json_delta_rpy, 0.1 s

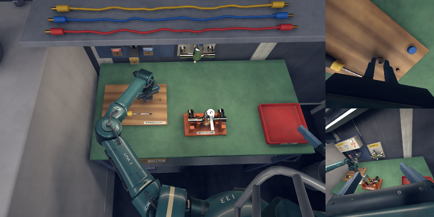R 393 -202 386, 79 54 -29, 53 -84 -12, 110. L 545 402 37, 0 0 -100, 54 -84 0, 24. Base. Camera 88 240 994, 40 7 -91, 19 -98 1

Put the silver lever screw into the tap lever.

{"left": {"position": {"x": 0.3, "y": -0.7, "z": -0.4}, "grip": 0.16}}
